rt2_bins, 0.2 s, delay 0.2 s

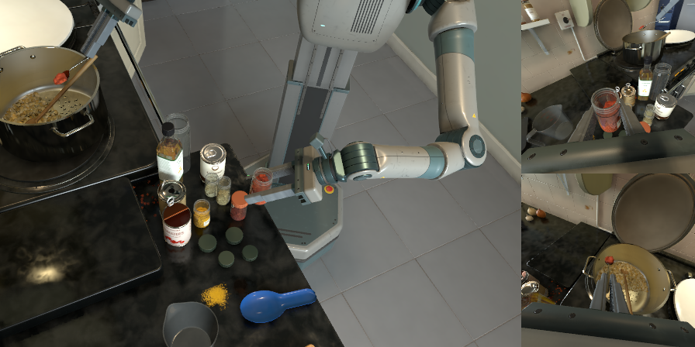R 330 -667 365, 56 -45 -70, -62 -79 1, 8. L 631 -195 294, 8 -84 -54, -100 -6 -5, 46. Camera 1240 -211 1178, -60 3 -80, -11 99 12

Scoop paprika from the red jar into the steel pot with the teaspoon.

0 127 124 128 114 155 137 255 133 144 98 128 130 130 183
